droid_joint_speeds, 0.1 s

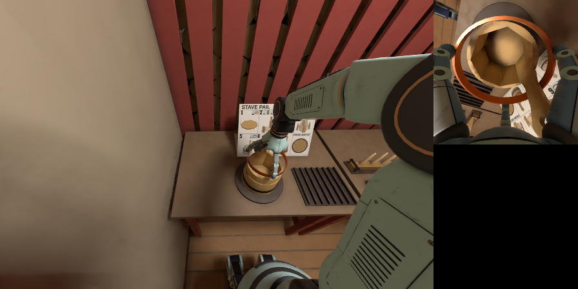R joints 2 11 113 0 48 -3, 414 -15 189, 0 0 -100, 100 1 0, 142, tips 0 -92 140, 76 44 142, -76 43 143. Torso joints 273. Base. Camera 51 209 700, 65 -1 -76, -2 -100 0

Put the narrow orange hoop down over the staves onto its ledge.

[0.00, 0.03, 0.00, 0.00, -0.02, 0.00, 0.00, 0.000, 0.000, 0.000, 0.000, 0.000, 0.000, 0.000, 0.000, 0.000, 0.000, 0.000, 0.000, 0.00]
